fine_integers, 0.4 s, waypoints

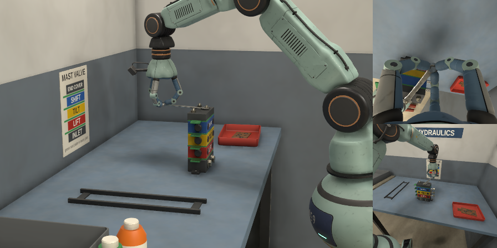R 394 -414 175, -2 -2 -100, -54 -84 3, 14, tips 0 -19 132, 12 3 132, -12 6 131. Base. Camera 606 1311 505, -16 -96 -22, -99 16 0
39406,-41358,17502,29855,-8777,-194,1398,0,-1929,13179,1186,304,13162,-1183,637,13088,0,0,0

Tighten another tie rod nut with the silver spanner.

38913,-41925,17514,29727,-9146,-216,28,0,-137,11780,337,-117,12540,-475,-769,12188,-2,-3,-1
